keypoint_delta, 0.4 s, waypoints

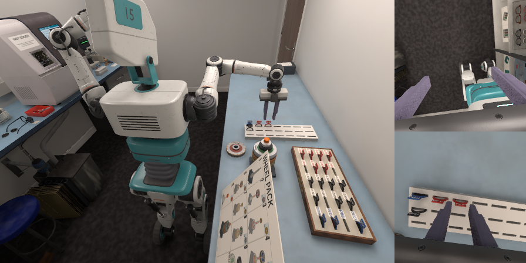R 341 614 840, 1 100 1, 99 -1 -16, 36. L -350 267 991, 0 100 0, 98 0 -20, 128. Base. Camera 700, -7 62 78, 99 11 0

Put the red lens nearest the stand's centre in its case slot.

R500525500535499494464500505 L500500500 B500500500
